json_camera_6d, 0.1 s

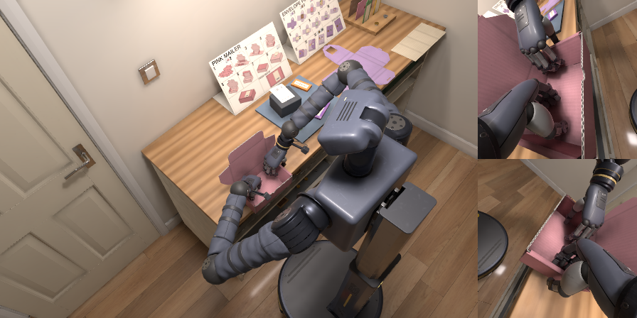R 174 52 1571, 18 50 85, -75 63 -22, 29, tips 16 22 124, 21 62 125, 4 70 125, -12 67 121, -28 90 109. L 72 147 1539, 10 56 82, -33 80 -50, 42, tips 14 -20 124, 21 -78 125, 4 -76 125, -13 -77 121, -27 -79 109. Base. Camera 2184, -11 -57 -82
{"right": {"position": [0.174, 0.052, 1.571], "rotation": [0.640, 0.594, -0.487, -0.747, 0.628, -0.217], "gripper": 0.029, "thumb": [0.016, 0.022, 0.124], "index": [0.021, 0.062, 0.125], "middle": [0.004, 0.070, 0.125], "ring": [-0.012, 0.067, 0.121], "little": [-0.028, 0.090, 0.109]}, "left": {"position": [0.072, 0.147, 1.539], "rotation": [0.937, 0.224, -0.266, -0.333, 0.799, -0.501], "gripper": 0.042, "thumb": [0.014, -0.020, 0.124], "index": [0.021, -0.078, 0.125], "middle": [0.004, -0.076, 0.125], "ring": [-0.013, -0.077, 0.121], "little": [-0.027, -0.079, 0.109]}, "base": [0.000, 0.000, 0.000]}

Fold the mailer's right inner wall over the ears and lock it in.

{"right": {"position": [0.173, 0.059, 1.578], "rotation": [0.639, 0.592, -0.491, -0.747, 0.630, -0.213], "gripper": 0.012, "thumb": [0.016, 0.025, 0.124], "index": [0.021, 0.056, 0.125], "middle": [0.004, 0.067, 0.125], "ring": [-0.012, 0.068, 0.122], "little": [-0.027, 0.090, 0.109]}, "left": {"position": [0.073, 0.158, 1.550], "rotation": [0.936, 0.222, -0.272, -0.335, 0.796, -0.505], "gripper": 0.040, "thumb": [0.016, -0.020, 0.124], "index": [0.021, -0.075, 0.125], "middle": [0.004, -0.076, 0.125], "ring": [-0.012, -0.077, 0.121], "little": [-0.027, -0.079, 0.109]}, "base": [0.000, 0.000, 0.000]}
